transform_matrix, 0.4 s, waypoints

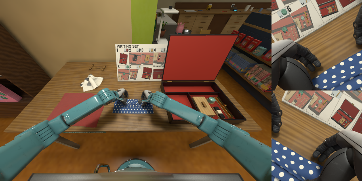R 523 -51 820, 6 29 -96, 100 -7 5, 53, tips 15 13 125, 21 80 125, 4 81 125. L 534 71 822, 3 -30 -95, -100 7 -6, 53, tips 15 -13 124, 21 -80 125, 4 -81 125. Base. Head 0 49. Camera 146 0 1362, 66 0 -75, 0 -100 0
right matrix: 0.051 0.997 0.064 0.523 0.955 -0.068 0.289 -0.051 0.292 0.047 -0.955 0.820; gripper: 0.053; thumb: 0.015 0.013 0.125; index: 0.021 0.080 0.125; middle: 0.004 0.081 0.125
left matrix: -0.079 -0.996 0.034 0.534 -0.953 0.066 -0.296 0.071 0.293 -0.055 -0.955 0.822; gripper: 0.053; thumb: 0.015 -0.013 0.124; index: 0.021 -0.080 0.125; middle: 0.004 -0.081 0.125
base: 0.000 0.000 0.000
head: 0.001 0.849

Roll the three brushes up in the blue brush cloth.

right matrix: 0.050 0.997 0.066 0.523 0.955 -0.067 0.289 -0.051 0.293 0.048 -0.955 0.816; thumb: 0.015 0.012 0.125; middle: 0.004 0.080 0.125
left matrix: -0.079 -0.996 0.034 0.534 -0.953 0.066 -0.296 0.071 0.292 -0.056 -0.955 0.818; thumb: 0.015 -0.014 0.124
